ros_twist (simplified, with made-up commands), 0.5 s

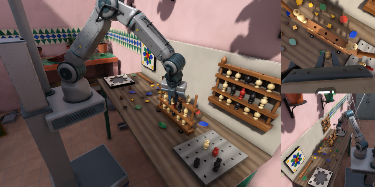R 410 -420 183, 31 14 -94, 41 -91 0, 21. Base. Camera -128 -800 564, 56 68 -48, 77 -64 1

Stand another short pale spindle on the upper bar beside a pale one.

twist: {linear: {x: 0.112, y: 0.136, z: 0.062}, angular: {x: 0.00, y: 0.01, z: 0.44}}
gripper: {position: 0.000}
cmd_vel: {linear: {x: 0.000, y: 0.000}, angular: {z: 0.000}}
